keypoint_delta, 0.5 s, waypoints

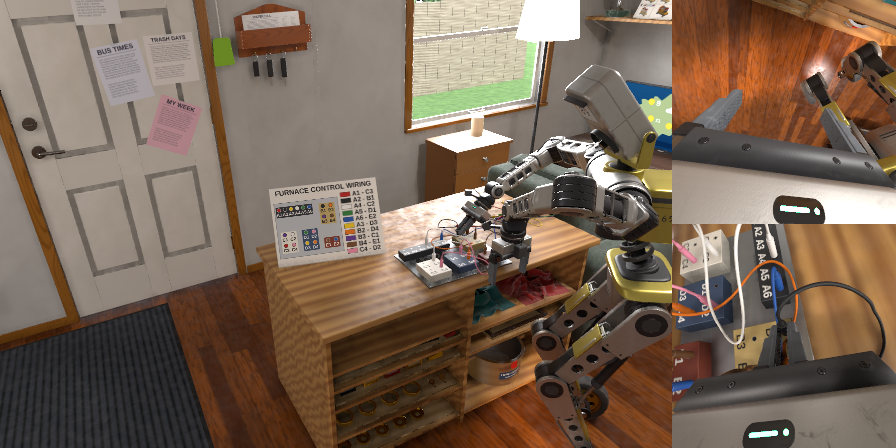R 445 933 1731, -66 69 -28, -39 0 92, 11. L 469 820 1242, 0 100 0, 88 0 47, 110. Base. Camera 990, -2 45 89, 100 5 0

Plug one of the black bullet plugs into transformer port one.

R500500500496500509504500490 L500500500 B500500500
